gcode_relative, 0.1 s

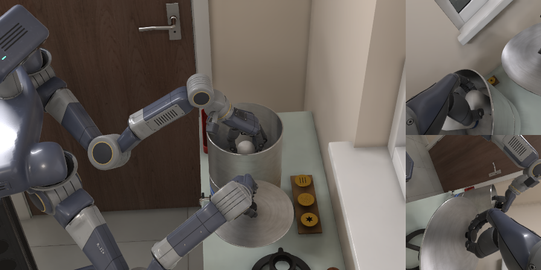R 527 -304 302, 50 2 -87, -4 100 0, 24, tips 15 27 124, 24 64 125, 6 66 125, -10 43 56, -22 41 51. L 590 -102 292, 1 1 -100, -96 29 0, 39, tips 18 -19 124, 23 -74 125, 5 -72 125, -10 -43 56, -22 -42 51. Base. Camera 161 -1295 1569, 18 70 -69, 95 -30 -5

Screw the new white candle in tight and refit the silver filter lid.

T1 G91 G1 X0.0 Y0.0 Z0.0 A0.0 B0.0 C0.0 S9.0
T2 G91 G1 X0.0 Y0.0 Z0.0 A0.0 B0.1 C-6.2 S23.2
T2 M100 (thumb) -1.3 -1.4 -1.0
